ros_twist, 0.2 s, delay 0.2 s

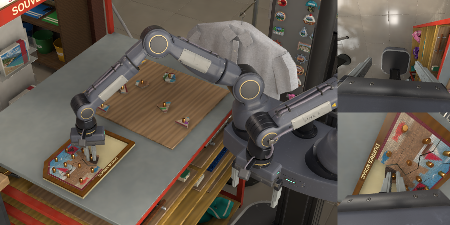R 480 -547 34, 0 0 -100, 67 -74 0, 10. L 441 65 236, 0 0 -100, 0 -100 0, 110. Base. Camera 1308 476 1281, -60 -49 -63, -62 78 -1

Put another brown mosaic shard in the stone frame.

right_twist: {linear: {x: 0.000, y: 0.001, z: -0.005}, angular: {x: 0.00, y: 0.00, z: 0.00}}
right_gripper: {position: 0.023}
left_twist: {linear: {x: 0.000, y: 0.000, z: 0.000}, angular: {x: 0.00, y: 0.00, z: 0.00}}
left_gripper: {position: 0.110}
cmd_vel: {linear: {x: 0.000, y: 0.000}, angular: {z: 0.00}}
